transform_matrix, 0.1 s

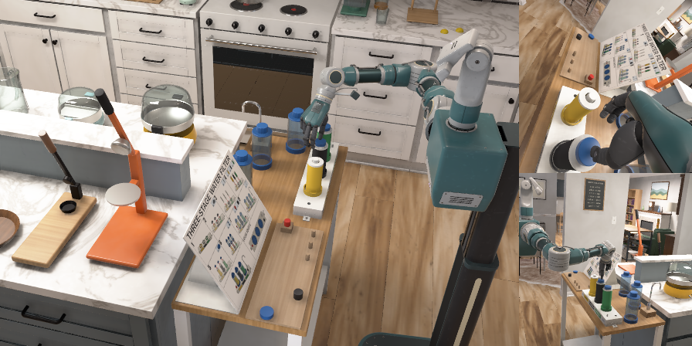R 437 -315 1062, 0 0 -100, 46 89 0, 47, tips 15 16 124, 24 78 125, 6 78 125, -10 41 63, -22 40 58. Base. Camera 415 1377 2185, 10 -79 -60, -99 -14 2
matrix: -0.890 0.456 0.004 0.437 0.456 0.890 0.002 -0.315 -0.003 0.003 -1.000 1.062; gripper: 0.047; thumb: 0.015 0.016 0.124; index: 0.024 0.078 0.125; middle: 0.006 0.078 0.125; ring: -0.010 0.041 0.063; little: -0.022 0.040 0.058
base: 0.000 0.000 0.000

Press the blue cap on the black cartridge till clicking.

matrix: -0.890 0.455 0.004 0.438 0.455 0.890 0.001 -0.311 -0.003 0.003 -1.000 1.055; thumb: 0.015 0.015 0.124; index: 0.023 0.078 0.125; ring: -0.010 0.041 0.065; little: -0.021 0.039 0.059
